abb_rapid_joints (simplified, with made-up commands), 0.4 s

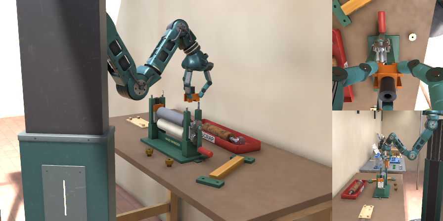R joints 47 25 116 -21 -106 -153, 349 -331 268, 6 4 -100, -8 100 3, 40, tips 0 -26 152, 22 13 152, -29 17 156. Torso joints 782. Base. Camera -1183 -336 574, 97 7 -24, 7 -100 1
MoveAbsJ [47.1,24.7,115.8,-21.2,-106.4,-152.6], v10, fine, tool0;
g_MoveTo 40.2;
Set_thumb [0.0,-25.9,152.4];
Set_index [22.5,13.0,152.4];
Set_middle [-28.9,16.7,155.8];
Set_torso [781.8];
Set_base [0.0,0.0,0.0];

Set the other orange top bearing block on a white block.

MoveAbsJ [45.1,24.3,108.9,-20.7,-99.5,-149.3], v100, fine, tool0;
g_MoveTo 25.8;
Set_thumb [0.0,-24.1,151.8];
Set_index [20.6,12.1,151.7];
Set_middle [-18.2,10.4,153.3];
Set_base [0.2,0.0,0.0];
